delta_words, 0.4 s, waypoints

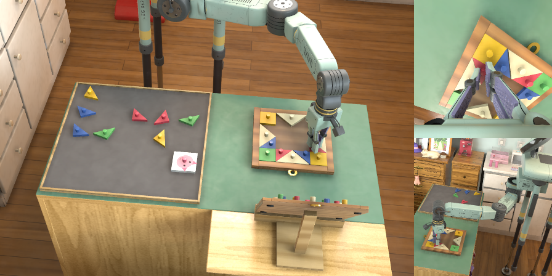R 358 1240 1086, 0 100 0, -90 0 -43, 10. Base. Camera 2022, 2 75 66, 100 -3 0

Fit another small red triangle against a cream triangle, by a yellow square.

R down 1 tipaway 0 open 15 B500500500
